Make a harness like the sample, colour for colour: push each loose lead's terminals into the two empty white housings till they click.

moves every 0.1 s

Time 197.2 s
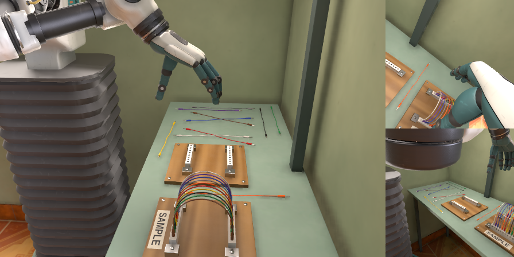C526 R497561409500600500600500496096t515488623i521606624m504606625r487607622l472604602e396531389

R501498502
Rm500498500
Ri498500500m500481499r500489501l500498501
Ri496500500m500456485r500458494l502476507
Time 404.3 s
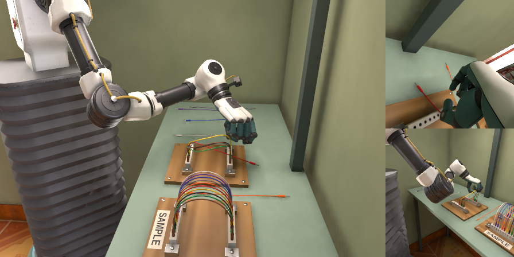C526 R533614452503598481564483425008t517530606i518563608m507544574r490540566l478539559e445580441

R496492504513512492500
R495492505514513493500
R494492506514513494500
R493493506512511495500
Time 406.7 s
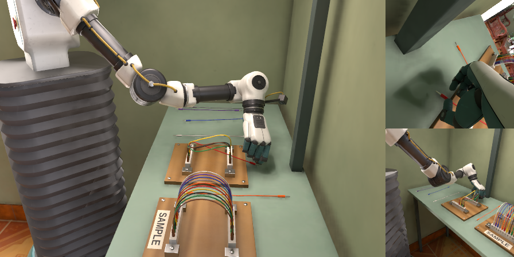C526 R544630454479598501524506403008t517530606i518563608m507544574r490540566l478539559e467577469

R496512501
R496508500
R497505500
R498502500
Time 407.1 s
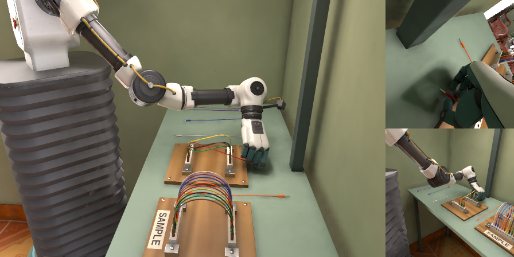C526 R543634454479598501524506403008t517530606i518563608m507544574r490540566l478539559e466578470

hold
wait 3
R498497500
R497496500
hold
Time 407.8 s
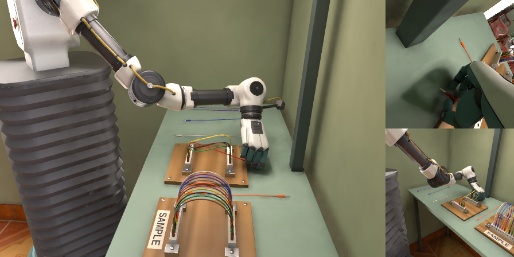C526 R543634454479598501524506403008t517530606i518563608m507544574r490540566l478539559e466578470

R498498500
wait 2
Rt500505500i500495500
hold
Ri500495500
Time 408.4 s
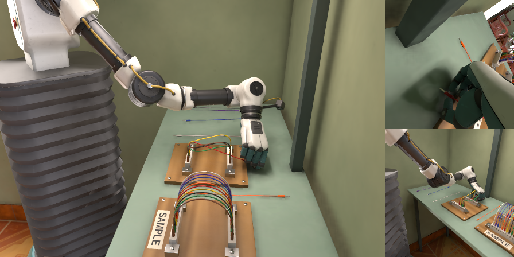C526 R543634454479598501524506403003t517534607i518560608m507544574r490540566l478539559e466578469

Rt500502500i500495500
Ri500495500
Rt500502500i500495500
Rt500502500i500495500
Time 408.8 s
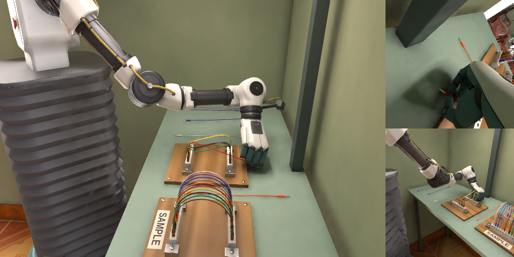C526 R543634454479598501524506403000t517536607i519554608m507544574r490540566l478539559e466578469

Rt500503500
Rt501503497i501496497
Rm500500498r500500499l501500499
Rt501506497i501494496r500500498l501500498
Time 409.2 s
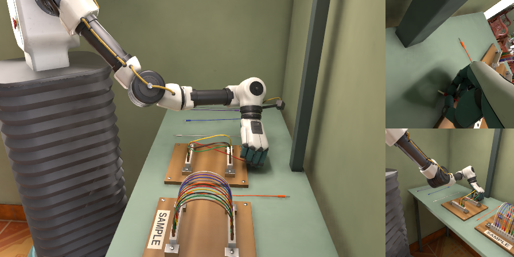C526 R543634454479598501524506403000t518537606i519552608m507544574r490540566l479539559e466578469

Rm500500497r500500497
Rt500507498i501493497l500500498
Rt501507497i502492496m500500498r500500498
R499499500
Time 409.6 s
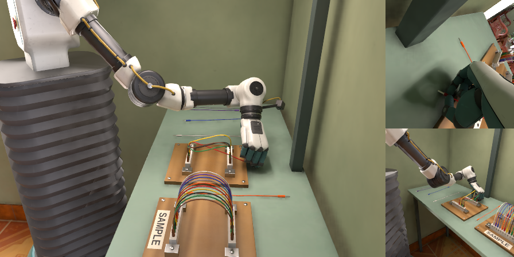C526 R543634454479598501524506403000t518537607i520552609m507544571r490540563l479539557e466578469

Rt501509495i501491494m500500499r500501499
R499498500
R498494501t502511494m500500499r500501499l500501499
R498490500i501491494
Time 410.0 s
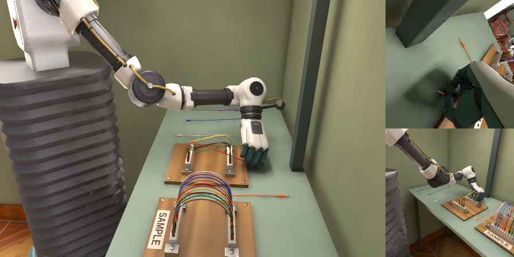C526 R543633454479598501524506403000t517537607i520551609m507544570r490541562l479540556e465578469

R499486500t502511494i502490493m500500499r500500499
R499486500t502512493i502489492m500500499
R499490501
Rt502513492i503488491m500500499r500500499l501500499
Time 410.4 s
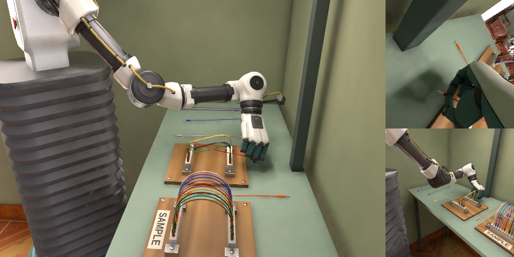C526 R543629454479598501524506403000t518537607i520551609m507544568r490541561l478540555e465578468

hold
Rt502514491i502487490m500500499
hold
Rt502515491i503486490r500501499l500500499
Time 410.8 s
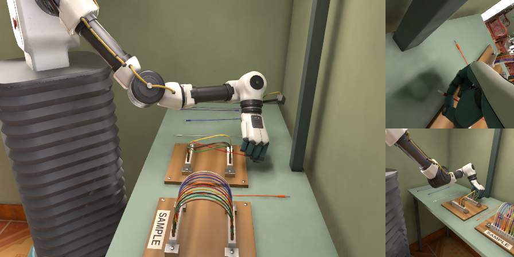C526 R543629454479598501524506403000t518537606i519552609m507544568r490541560l479540554e465578468

hold
R499494500499499500500t502516490i503485488m500500499
R498487500498497501500
R497483500496493501500t503517489i504484487r499500499
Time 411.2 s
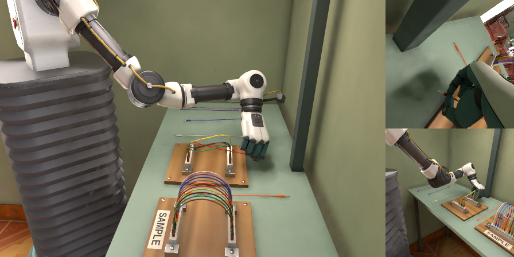C526 R543627454479598500526505403000t517537606i519552609m507544567r490542559l479540554e465578468

R496484501494489502500
R496487502492487503500t503518488i504483486m500500499l500501499
R495489502490485503500
R495490503489484503500t503520487i505482485r500500499
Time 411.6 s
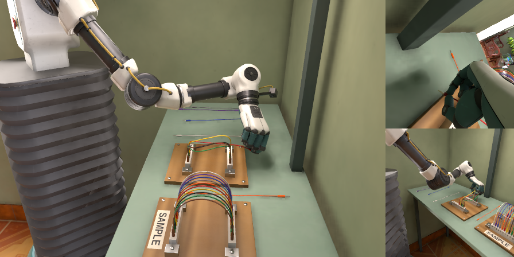C526 R541622454477596485542496409000t518537606i519551608m507544566r490542559l478541553e463580467

R494491503489484504500
R494490503488485505500t503521486i505481484m500501499
R493490503488485505500
R493489504487485505500
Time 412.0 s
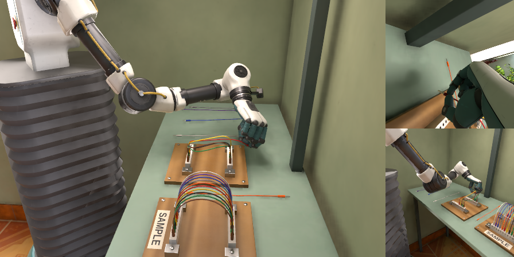C526 R539619454476590464561486422000t518537606i519552609m507545565r490542558l478541553e458583468

R493488504487486505500t503522485i505480483m500500499r500501499l500500499
R492488504487487505500
R491487504487487506500t503523484i505479482r500501499
R490489503487487507500
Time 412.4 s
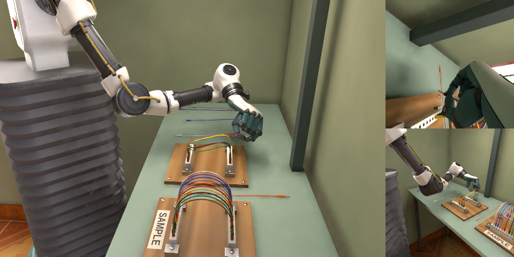C526 R537614455478580444576478439000t518538606i519552609m507545564r490543557l478541552e453587469

R491491503487487507500t504524483i506478481m499500499r500500499
R491495501487488508500
R491498500487489509500
R490501499487489510500
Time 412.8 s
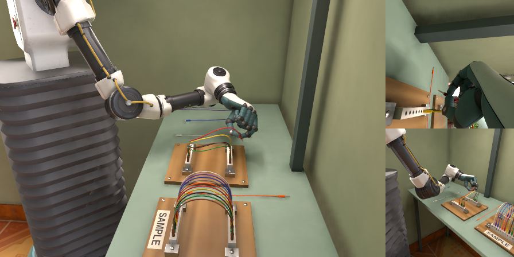C526 R533611454481566427588478458000t518538607i519552609m506545563r490543556l478541552e448589469

R491502499488489511500
R491502499488489511500
R491501500487490511500i506478479l500501499
R491502500487490511500
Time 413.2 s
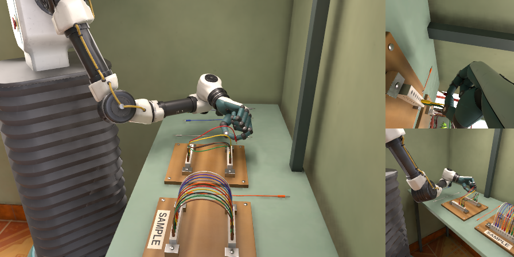C526 R530612454484549414596487475000t518538607i519552609m506545563r490543556l478541551e442591468

R492502500488490511500
R492503499489492509500
R494505498491494507500
R495508497493495505500
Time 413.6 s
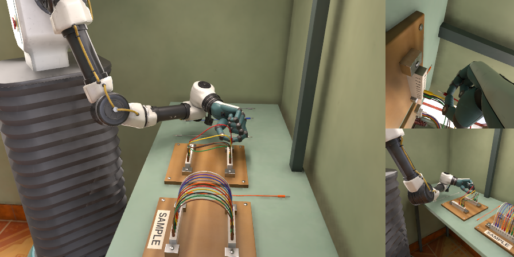C526 R528613453489533406599497488000t518538607i519552609m506545563r490543556l478542551e438593467

R497510497496497503500
R497510497
R498508498
R499505499500500500500
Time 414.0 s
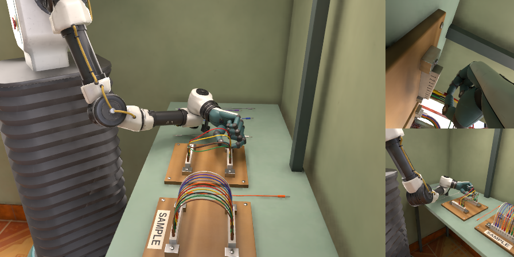C526 R527617451491529405600499490000t518538607i519552609m506545563r490543556l478542551e436593466

hold
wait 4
R500498501
hold
hold
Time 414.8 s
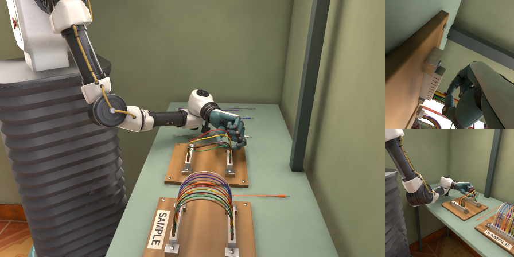C526 R527618451491529405600500490000t518538607i519552609m506545563r490543556l478542551e436593466

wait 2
R499501501
R500503501
R500503501
R500502500
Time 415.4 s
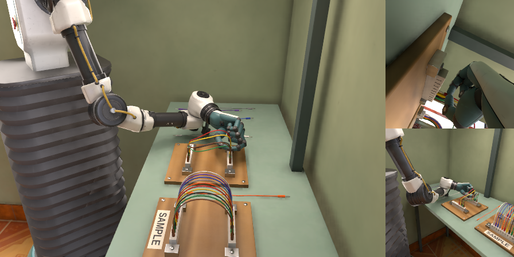C526 R527619451491529405600499490000t518538607i519552609m506545563r490543556l478542551e436593467

R499501500
hold
hold
hold
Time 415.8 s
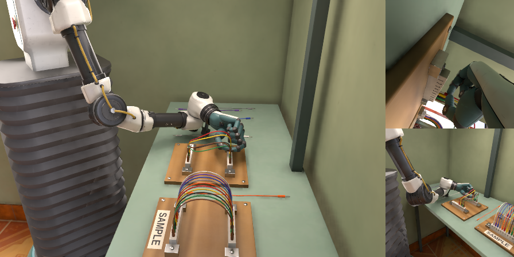C526 R527620451491529405600500490000t517538606i519552609m506545563r490543556l478542551e436593467

R500501502502500500500
R500503503504500500500
R500505503504500500500
R500505502503500500500t504523484i506477477
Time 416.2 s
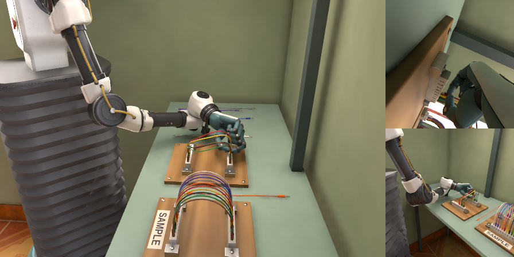C526 R527621452491532406600500491000t517538606i519552609m506545563r490543556l478542551e436593467

hold
R500503501
hold
hold
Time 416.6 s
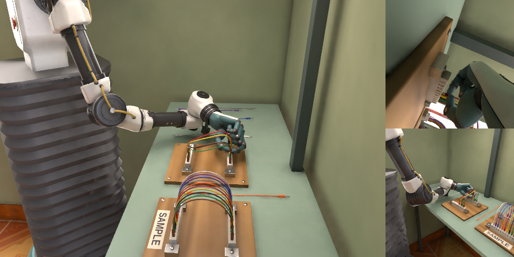C526 R527621452491534406600500491000t516539606i519552610m506545563r490543556l478542551e436593467

hold
Rt506522485
Rt504516491i504482485
R500501501t501505497i501494496
R500500501t500499500i500501500
R500499501t500497500i500503500
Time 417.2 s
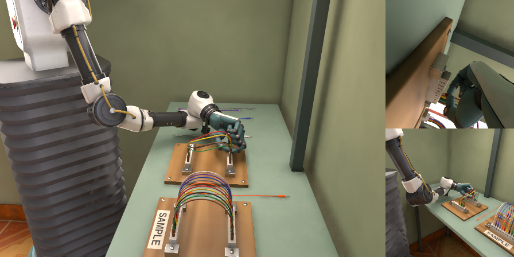C526 R527621452491534406600500491000t515537606i519552609m506545563r490543556l478542551e436593467

R499497501t500495500i499507500m500500501
R499492500501500499500t502492502i499509499m500499505r500498504l500499501
R498488500502500499500t502496501i499506499m500500506r500499504l501498503
R498488500t502501500i500502499m500500506r500499507l501499505
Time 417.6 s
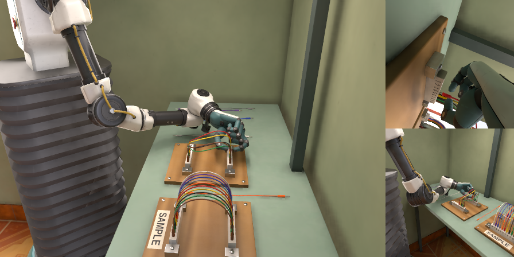C526 R527619452491535407600500491007t517531607i518561609m506544567r490541559l478541552e436593466

R498490501m500500502r500499505l501499503
R499493501m500500502r500499505l501498503
Rm500500502r500500502l501498503
Rr500500502
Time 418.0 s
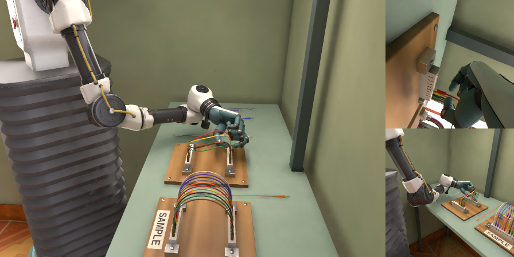C526 R527617452491536407600500491004t518534606i518561608m506544571r490540565l479538557e436593465

Rm500500502l500500502
Ri500498500m500500503l500501502
Rt500504500i501494500
hold
Ri501494499
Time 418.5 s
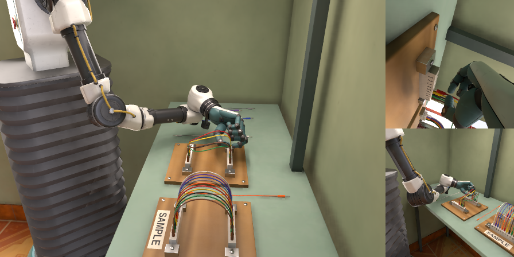C526 R527617452491536407600500491000t518537606i519556608m506544574r490540566l479539560e436593465

Ri500494499
Rt500501500
Rt500502500
Rt500504500i501496499
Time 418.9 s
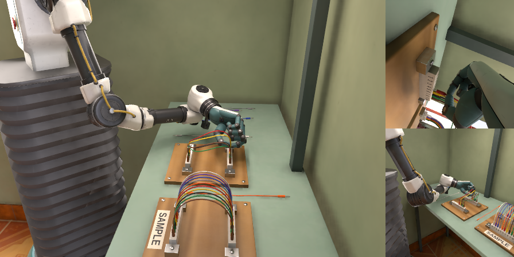C526 R527617452491536407600500491000t518538607i519552608m506544574r490540566l479539560e436593465

R499499500t500504500i501496499
Rt500505500
R499501500t500501499i500499499
R499503500t501510494i502491494m500500498r500500498l500500499
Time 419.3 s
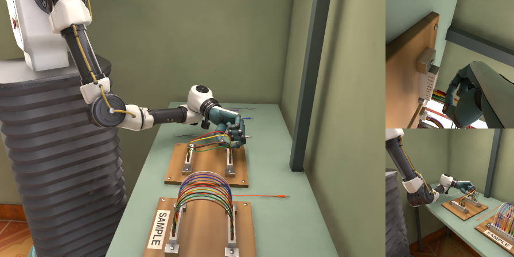C526 R527617452491536407600500491000t518540608i520551609m506544574r490540566l479539560e436593465

R499506499t503518487i504483487m500500497r500500497l500500497
R498508499500500501500t504525480i506477480m500500497l501500497
R498510499m500500497r500500497
R498511499m500500497r500500497l501501498
